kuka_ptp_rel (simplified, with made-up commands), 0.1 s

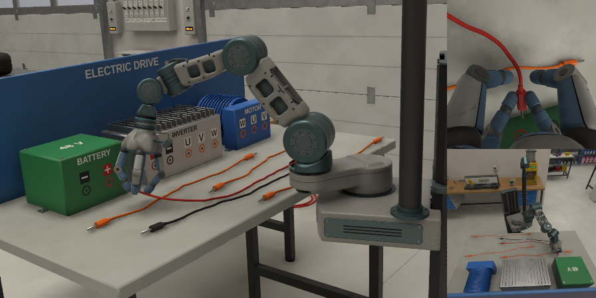R joints -39 42 30 86 -29 54 0, 648 195 912, 12 28 -95, 91 35 22, 30, tips 0 -30 158, 31 0 157, 0 19 157, -20 0 157. Torso joints 530. Base. Camera -110 1549 1431, 33 -90 -27, -94 -33 -6

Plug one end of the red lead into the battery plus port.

PTP_REL {A1 -0.07, A2 0.53, A3 1.03, A4 -1.61, A5 -0.55, A6 0.59, A7 0.18}
GRIP(14.9)
